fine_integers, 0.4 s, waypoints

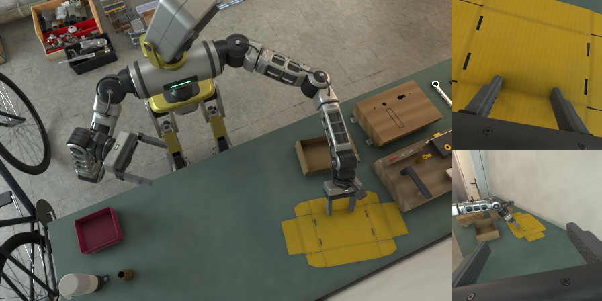R 395 -139 328, 56 81 -16, 83 -53 19, 110. L 652 386 19, 57 -10 -82, -18 -98 0, 70. Base. Camera 740 -30 1081, -38 10 -92, 33 94 -4
39521,-13878,32832,-17388,-11386,-16387,11000,65154,38560,1944,29365,-2632,9306,6967,0,0,0

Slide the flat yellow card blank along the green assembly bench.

39497,-13891,32846,-17384,-11386,-16392,11000,64533,37305,1492,29386,-2475,9281,6967,-1,0,-1
